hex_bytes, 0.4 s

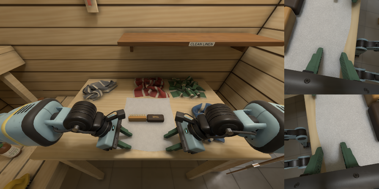R 107 404 157, -57 82 2, 1 -2 100, 40. L -57 405 165, 58 82 0, -1 1 -100, 39. Base. Head 0 42. Camera 1223, 0 67 74, 100 0 0

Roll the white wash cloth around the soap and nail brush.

7E57FF82A800800800A2B7E280182C800800800A42800800800800800
